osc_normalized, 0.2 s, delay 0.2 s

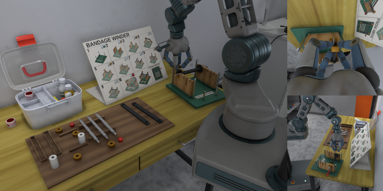R 439 -362 148, 1 -27 -96, 26 -93 26, 28, tips 0 -23 157, 24 0 157, 0 23 157, -24 0 157. Base. Camera 32 637 624, 44 -73 -52, -86 -52 0

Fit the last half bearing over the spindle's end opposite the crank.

[-0.003, 0.001, 0.000, 0.000, 0.000, 0.000, 0.84, 0.000, 0.000, 0.000, 0.000, 0.000, 0.000, 0.000, 0.000, 0.000, 0.000, 0.000, 0.000, 0.000, 0.000, 0.000]
